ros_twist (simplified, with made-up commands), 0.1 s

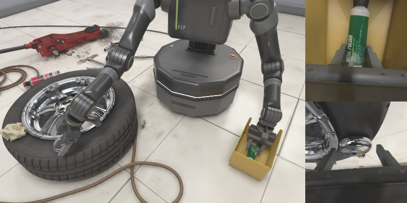R 769 -347 242, 41 -48 -78, 70 71 -7, 90. L 358 392 20, 29 -6 -95, -19 -98 0, 44. Camera 1028 186 868, -66 -32 -68, -40 92 -4

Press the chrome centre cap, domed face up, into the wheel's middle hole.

right_twist: {linear: {x: 0.000, y: 0.000, z: 0.000}, angular: {x: 0.00, y: 0.00, z: 0.00}}
right_gripper: {position: 0.058}
left_twist: {linear: {x: 0.000, y: 0.000, z: 0.000}, angular: {x: 0.00, y: 0.00, z: 0.00}}
left_gripper: {position: 0.058}
